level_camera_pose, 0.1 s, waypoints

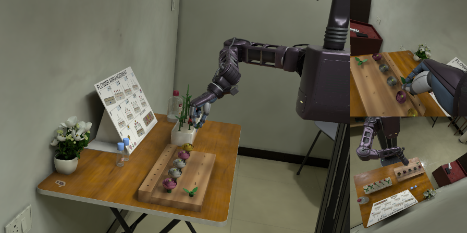R 109 426 1225, -4 99 -16, -97 -7 -23, 0, tips 13 32 105, 13 50 106, 6 37 59, -8 34 52, -18 33 47. Base. Camera 616, 2 31 95, 100 -7 0
R527606556496599484403493477000t500500500i500500500m500500500r500500500l500500500 B500500500

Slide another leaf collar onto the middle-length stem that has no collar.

R524595580497599485403493478000t500505498i501496498l499500501
